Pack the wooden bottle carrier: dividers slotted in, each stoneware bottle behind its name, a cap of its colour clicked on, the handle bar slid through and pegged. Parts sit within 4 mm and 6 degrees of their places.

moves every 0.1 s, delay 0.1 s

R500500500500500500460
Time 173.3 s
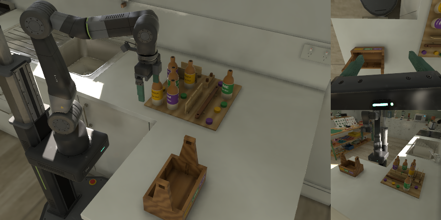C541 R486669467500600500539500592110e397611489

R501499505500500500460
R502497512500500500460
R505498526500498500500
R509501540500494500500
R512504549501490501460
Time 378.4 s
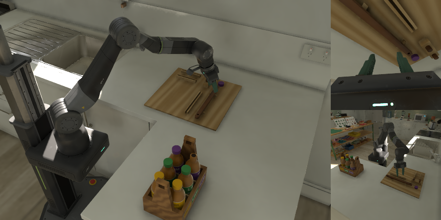C541 R562732556531595510467500594052e461642525

R521510548
R521511548501500499500
R520512546501500498500
R518511541
R515510535
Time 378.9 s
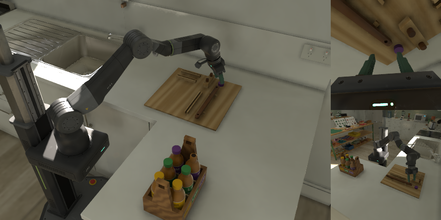C541 R573737580532594511467500594052e472664540

R510508524
R504506513
R501502505
hold
hold
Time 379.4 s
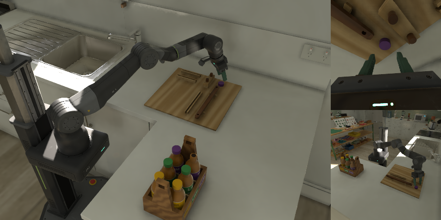C541 R580743595533594512467500594052e477681548

hold
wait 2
R498498498
R497498497
hold
hold
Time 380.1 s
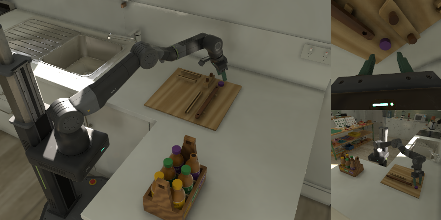C541 R579743594533594512467500594052e477680548

R499499500
R499500500
R499506499
R499513499
R499518499
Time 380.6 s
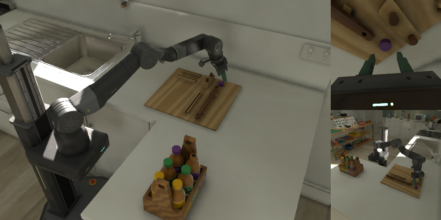C541 R580745594533594512467500594052e477680548

R498520500
R498517500
R498512499
R499505499
R499500499500500500500
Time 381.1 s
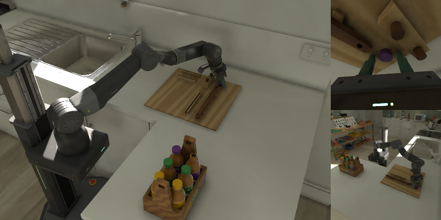C541 R579754594533594512467500594052e477683548

hold
R499498499500500500460
R499498499500500500460
R498499500500500500460
R498499500500500500460
R498499499500500500490
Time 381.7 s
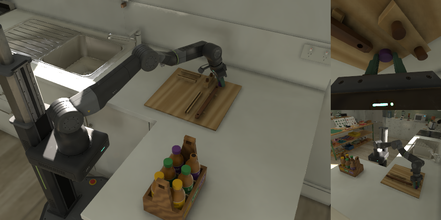C541 R580754594532594512467500594033e478683548

R499499499500500500490
R499499499500500500490
hold
hold
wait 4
R498491498
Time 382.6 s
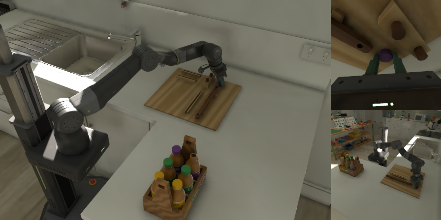C541 R580754594532594512466500594032e478684548

R497482495
R495471485
R492466474500499500500
R489465464500498500500
R488470458500498500500
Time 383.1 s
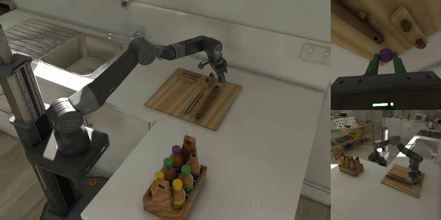C541 R577741586532594512465500594032e475672544

R487475455500497500500
R486478454500496500500
R486479453500496500500
R486480452500496501500
R485482453499495501500
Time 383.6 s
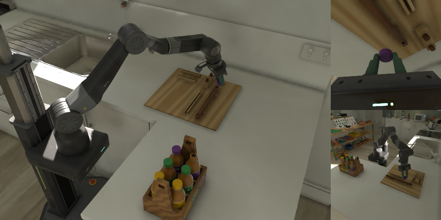C541 R571730564532594514460500592032e467649528

R485483453499495500500
R484483453500496500500
R483482452500496500500
R483483452500495500500
R482483453500495500500
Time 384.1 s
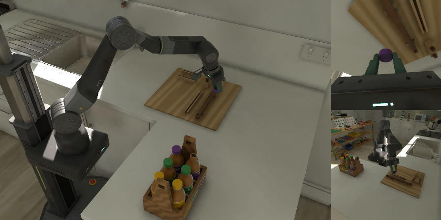C541 R562720535531594517451500587032e458635513

R482483453499495501500
R481483453499495501500
R481484453500496500500
R481484453500496500500
R482483454500495500500
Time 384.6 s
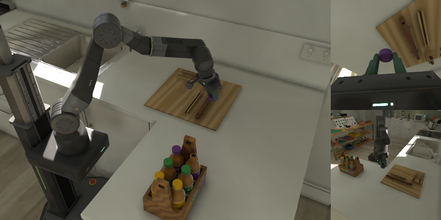C541 R554712512529594520444500583032e449626500

R482483453500495500500
R482483453500496500500
R482484453500496500500
R482484453499495500500
R483483453499495500500
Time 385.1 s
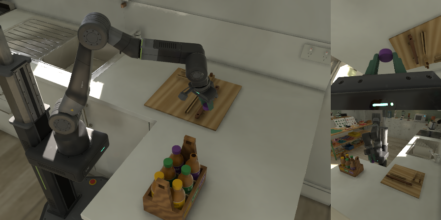C541 R544703486527594523437500578032e440621489

R484484452500495501500
R484485452500496500500
R484487452500496500500
R484488452499496500500
R485493451500496500500
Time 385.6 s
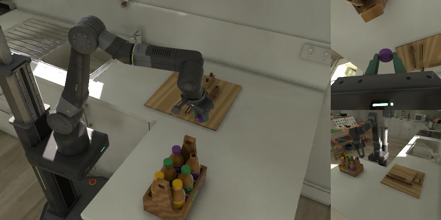C541 R535695457525594525430500571032e436620480

R485497451500497500500
R486506454500497500500
R487514460
R491522472
R494524484499500500500
